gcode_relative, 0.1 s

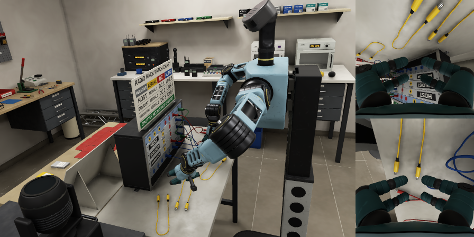R 312 -138 875, 0 1 -100, 100 1 0, 22, tips 19 -19 109, 19 19 109, -19 19 109, -19 -19 109. L 366 246 925, 43 -48 -77, 74 67 0, 21, tips 19 18 109, 19 -19 109, -19 -19 109, -19 19 109. Base. Camera -20 1137 1607, 36 -85 -38, -93 -36 -8

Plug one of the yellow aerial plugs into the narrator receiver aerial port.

T2 G91 G1 X0.0 Y0.0 Z0.0 A0.0 B0.0 C0.0 S20.5
